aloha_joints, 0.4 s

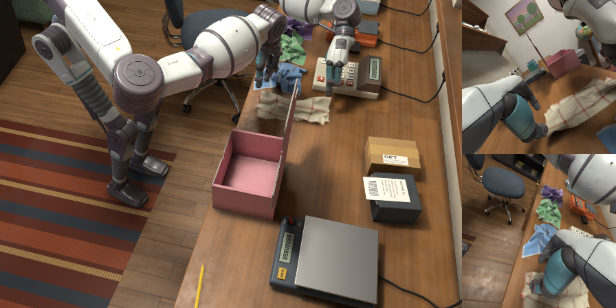R joints 87 26 -80 99 71 -73 -16, 625 59 833, -3 -30 -95, 8 95 -30, 27, tips 21 25 153, 22 91 155, 9 54 93. L joints 68 26 -37 66 92 -68 -67, 841 109 834, 8 -31 -95, -22 92 -32, 21, tips 21 -29 153, 22 -87 154, 9 -54 93. Torso joints 476. Base. Camera 1005 -1024 1743, -28 60 -75, 91 42 0
[1.194, 0.461, -0.638, 1.157, 1.610, -1.180, -1.163, 0.18, 0.021, -0.029, 0.153, 0.022, -0.087, 0.154, 0.009, -0.054, 0.093, 1.513, 0.454, -1.397, 1.719, 1.241, -1.267, -0.274, 0.23, 0.021, 0.025, 0.153, 0.022, 0.091, 0.155, 0.009, 0.054, 0.093, 0.476, 0.000, 0.000, 0.000]

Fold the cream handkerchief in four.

[1.208, 0.487, -0.678, 1.236, 1.512, -1.146, -0.988, 0.26, 0.021, -0.023, 0.153, 0.021, -0.094, 0.154, 0.009, -0.054, 0.093, 1.461, 0.522, -1.347, 1.815, 1.113, -1.194, -0.024, 0.23, 0.021, 0.025, 0.153, 0.022, 0.091, 0.155, 0.009, 0.054, 0.093, 0.476, 0.000, 0.000, 0.000]
